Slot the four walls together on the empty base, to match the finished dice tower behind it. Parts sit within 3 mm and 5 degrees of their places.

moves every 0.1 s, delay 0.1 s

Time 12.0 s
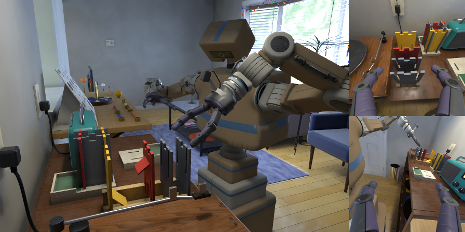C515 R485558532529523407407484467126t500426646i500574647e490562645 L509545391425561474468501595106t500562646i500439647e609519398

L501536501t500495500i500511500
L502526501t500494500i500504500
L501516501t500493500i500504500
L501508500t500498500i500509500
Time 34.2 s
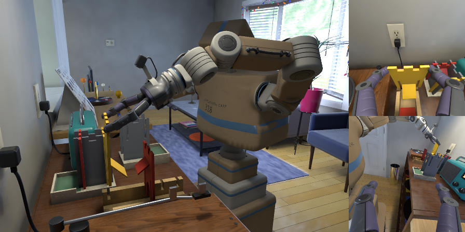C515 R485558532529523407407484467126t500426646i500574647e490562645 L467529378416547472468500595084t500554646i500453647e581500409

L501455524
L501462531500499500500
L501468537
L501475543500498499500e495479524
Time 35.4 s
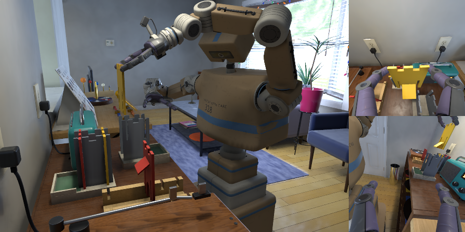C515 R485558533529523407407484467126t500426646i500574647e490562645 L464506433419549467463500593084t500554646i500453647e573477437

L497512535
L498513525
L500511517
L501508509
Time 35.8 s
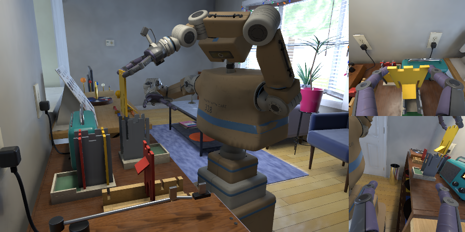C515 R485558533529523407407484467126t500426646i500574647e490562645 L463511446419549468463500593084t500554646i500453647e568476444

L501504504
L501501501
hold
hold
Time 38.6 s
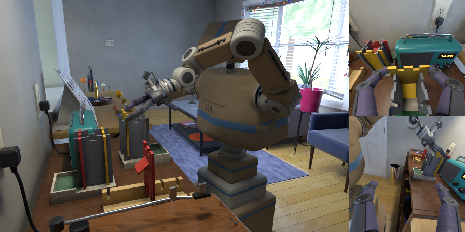C515 R485558533529523407407484467126t500426646i500574647e490562645 L463546448419549468464500593084t500554646i500453647e557486440

L502508500
L502506499
L502503499
hold
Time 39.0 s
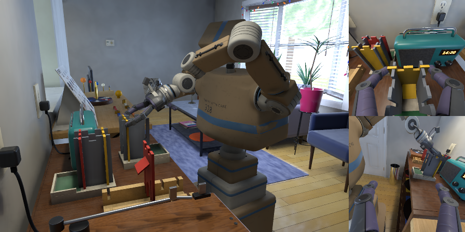C515 R485558533529523407407484467126t500426646i500574647e490562645 L463550448419549469464500593084t500554646i500453647e555488439

hold
Lt500487500i500519498
L502499499t500496500i500506500
Lt500501500i500499500
L503498500t500503500i500497500
L510494502t500504500i500495500
L518488503t500514500i500481500
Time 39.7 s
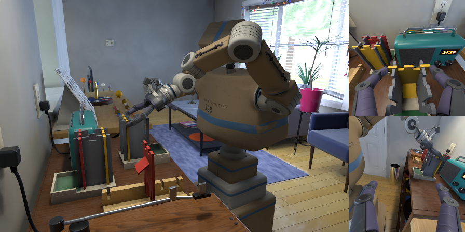C515 R485558533529523407407484467126t500426646i500574647e490562645 L463550448419549469464500593089t500557646i500451647e555488439

L522481494501500499500t500512500e521486493
L522477481502501497500t500506500
L521479465502501494500
L519484454503501492500t500498500i500499500
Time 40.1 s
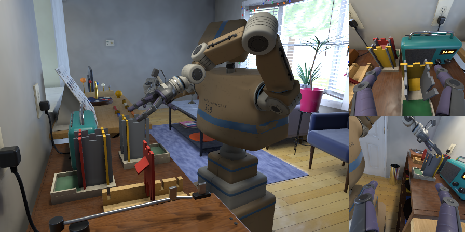C515 R485558533529523407407484467126t500426646i500574647e490562645 L472542443420552470465500594118t500569646i500434647e565483435

L516490449503502492500
L515495447502502493500
L516499445502501494500e526514474
L515501446501500496500e523518475
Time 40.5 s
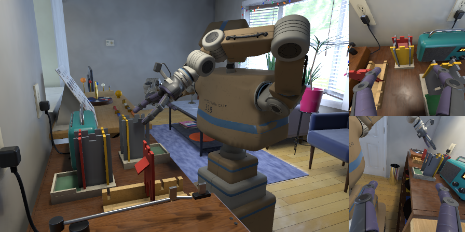C515 R485558533529523407407484467126t500426646i500574647e490562645 L478539424425561474467500594118t500567646i500433647e579487420

L515503447501500498500e519523475
L515505447
L514505448
L512505453499500500500
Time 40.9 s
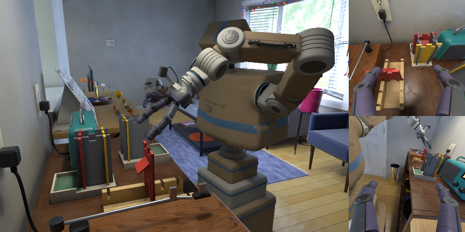C515 R485558533529523407407484467126t500426646i500574647e490562645 L485541400428564476467499595118t500567646i500433647e590495410

L510504464
L507503476
L504501488
hold
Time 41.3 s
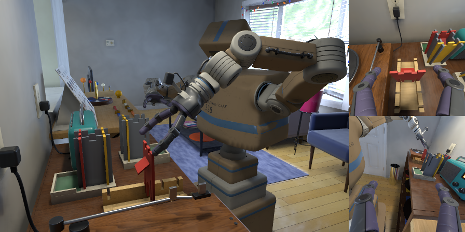C515 R485558532529523407407484467126t500426646i500574647e490562645 L489544383428565475468500595118t500567646i500433647e594501405

hold
hold
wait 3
L501498501
L500498502
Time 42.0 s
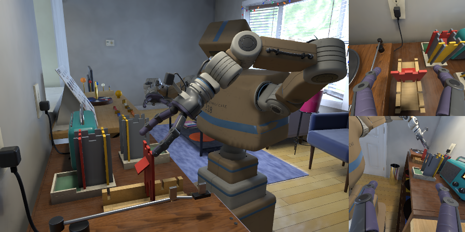C515 R485558532529523407407484467126t500426646i500574647e490562645 L489544383428564475467500595118t500567646i500433647e594501405

hold
hold
hold
L501508500t500488500i500511500
L502518500
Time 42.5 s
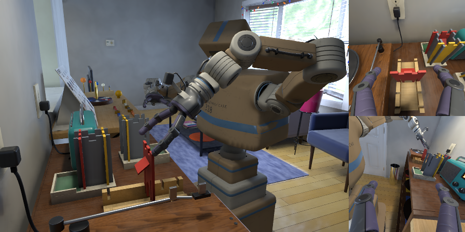C515 R485558532529523407407484467126t500426646i500574647e490562645 L488544384428564475467500595118t500567646i500433647e594501405

L502524500t500490500i500511500
L501526500t500495500i500511500
L501523501t500496500i500510500
L502516501t500495500i500504500
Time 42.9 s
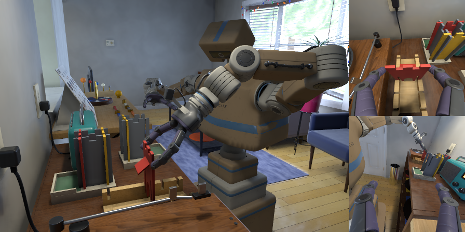C515 R485558532529523407407484467126t500426646i500574647e490562645 L489552384428564475467500594094t500555646i500445647e594506403

L501509501t500499501i500507500
L501506500t500486501i500528497
L501502500t500472498i500547489
Lt500465496i500551486
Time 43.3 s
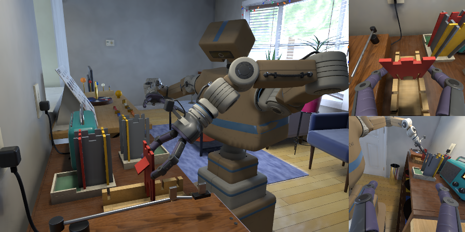C515 R485558532529523407407484467126t500426646i500574647e490562645 L488559383428564475467500594085t500554646i500452647e594508402

Lt500464495i500551485
Lt500466495i500547487
Lt500470496i500543490
L501498501t500474498i500538493
L501489501t500478499i500533495
L501478501t500481499i500529496e499487506
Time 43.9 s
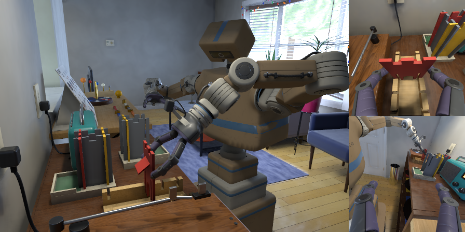C515 R485558532529523407407484467126t500426646i500574647e490562645 L489559384428564475467500594083t500552646i500453646e594508402

L500467506t500483500i500527497
L499462513t500483500i500526497
L496461523t500484500i500525498
L495464531
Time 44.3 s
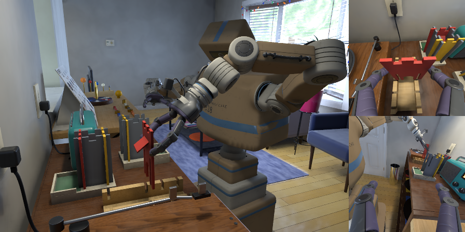C515 R485558532529523407407484467126t500426646i500574647e490562645 L488547386427564475467500595084t500553646i500453646e594502405

L493466538t500483500i500525497
L493469541t500481499i500528496
L493472542500499500500t500480499i500530496
L493474544
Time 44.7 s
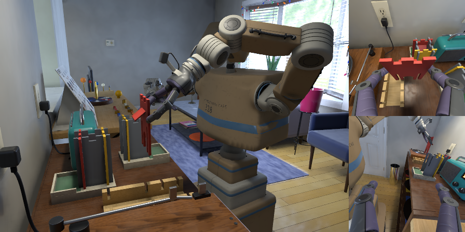C515 R485558532529523407407484467126t500426646i500574647e490562645 L485531404428564475467500594084t500553646i500452647e590492412

L493476544t500480499
L493478544e484479528
L493480545500499500500
L493482548
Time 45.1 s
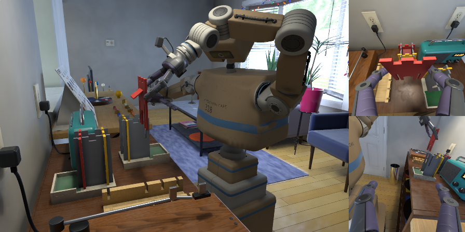C515 R485558532529523407407484467126t500426646i500574647e490562645 L481522423428564474466500594084t500553646i500452647e583483423

L493487549501499500500
L494491547
L495500543500499500500
L496507538
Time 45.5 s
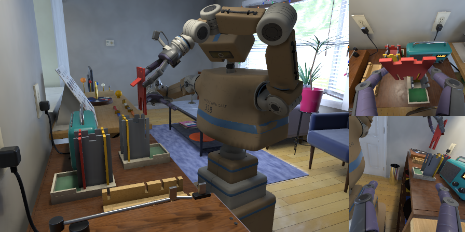C515 R485558533529523407407484467126t500426646i500574647e490562645 L477517444429565473464500593084t500553646i500452647e576476437

L498512526
L501513513
L502508504
hold
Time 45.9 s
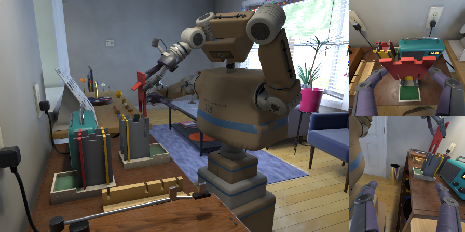C515 R485558533529523407407484467126t500426646i500574647e490562645 L476522454429564472464500593084t500553646i500452647e571475443

L501499500
hold
L502499500
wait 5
L502499499
L502499498
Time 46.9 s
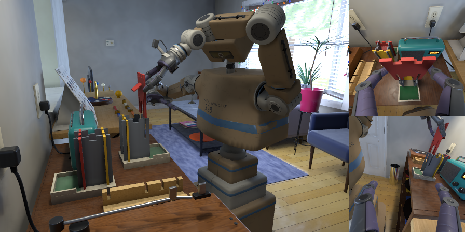C515 R485558533529523407407484467126t500426646i500574647e490562645 L476523454429564473464500593084t500553646i500452647e570475443

hold
hold
hold
L501500500500499501500
hold
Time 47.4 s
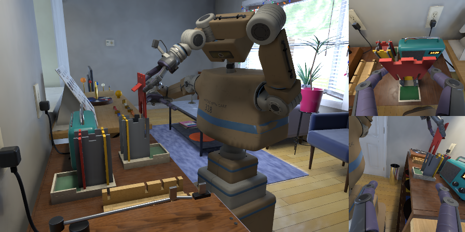C515 R485558533529523407407484467126t500426646i500574647e490562645 L476523454429564473464500593084t500553646i500452647e571476443

L501501500
L501502499499500500500
L501507499
L501513500
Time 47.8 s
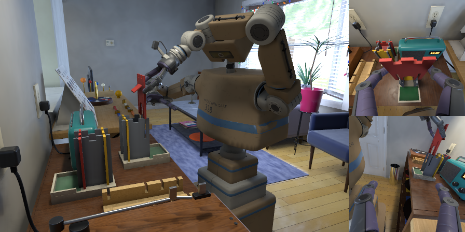C515 R485558533529523407407484467126t500426646i500574647e490562645 L476524454429564472463500593084t500553646i500452647e570476443

L502523500e493505498
L502530500
L502530500
L502526500
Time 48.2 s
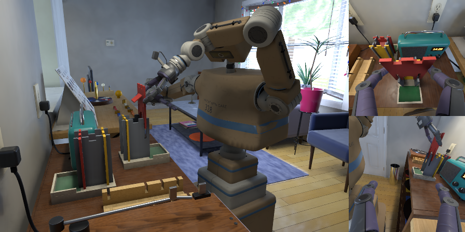C515 R485558533529523407407484467126t500426646i500574647e490562645 L476534454429564471463501593084t500553646i500452647e567478442

L502524499
L502525499
L502528500
L502530500
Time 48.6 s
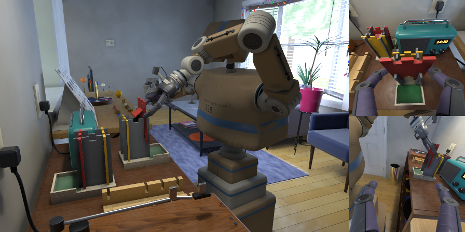C515 R485558533529523407407484467126t500426646i500574647e490562645 L476544454428564471463500593084t500553646i500453647e563482440

L502526500
L502517500
L502511499
L502508499
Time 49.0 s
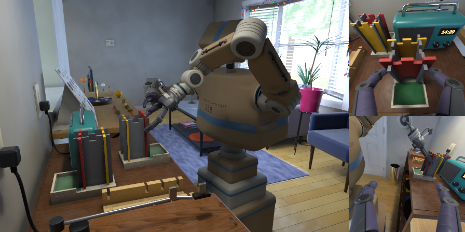C515 R485558533529523407407484467126t500426646i500574647e490562645 L476557454428564471463500593084t500553646i500453647e558486439

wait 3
Lt500490500i500515499
Lt500499500i500500501
L502499499t500502500i500498500
L503497500t500503500i500496500
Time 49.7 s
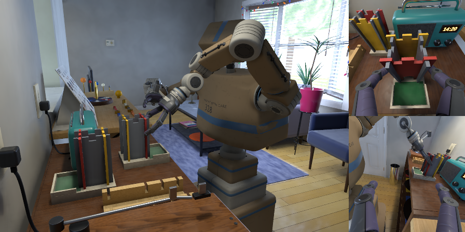C515 R485558533529523407407484467126t500426646i500574647e490562645 L476559454428564471463500593086t500555646i500452647e557487439

L509492503t500508500i500489500
L518484506t500515500i500482500
L526473509500499500500t500510500i500486500e521479507
L531464512i500492499e529475509
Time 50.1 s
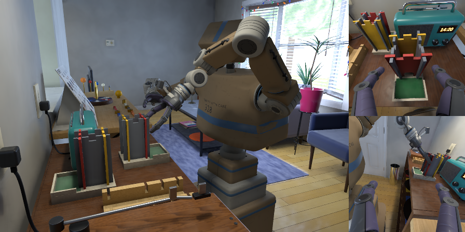C515 R485558533529523407407484467126t500426646i500574647e490562645 L480556455428564471463500593106t500564646i500441647e559485439

L532461513t500499500e532477507
L530464511t500499500e531481505
L524476508
L518488506
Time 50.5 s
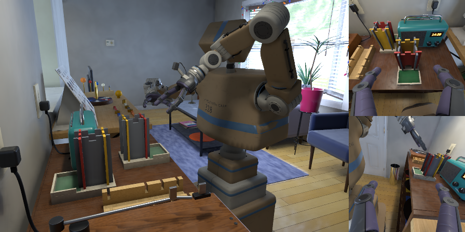C515 R485558533529523407407484467126t500426646i500574647e490562645 L494539461428563471463500593118t500568646i500433646e573475443

L510495503
hold
hold
hold
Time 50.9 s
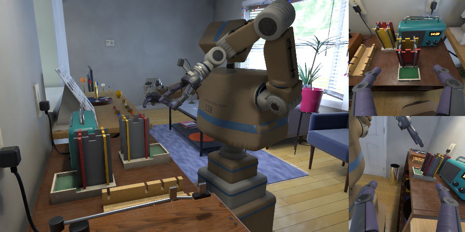C515 R485558533529523407407484467126t500426646i500574647e490562645 L497538462429564471462500593118t500568646i500433646e577473443

hold
hold
hold
hold
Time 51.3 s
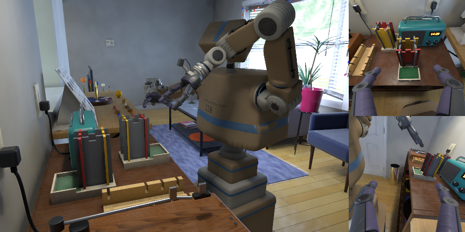C515 R485558533529523407407484467126t500426646i500574647e490562645 L497538462429564471462501593118t500568646i500433646e577473443

L502499500
hold
hold
hold
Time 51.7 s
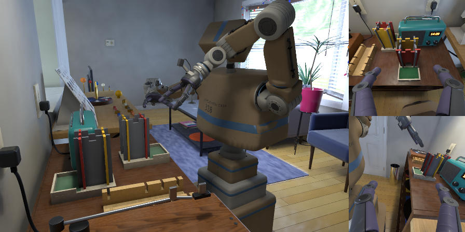C515 R485558533529523407407484467126t500426646i500574647e490562645 L497538462429564471462500593118t500568646i500433646e577473443

done
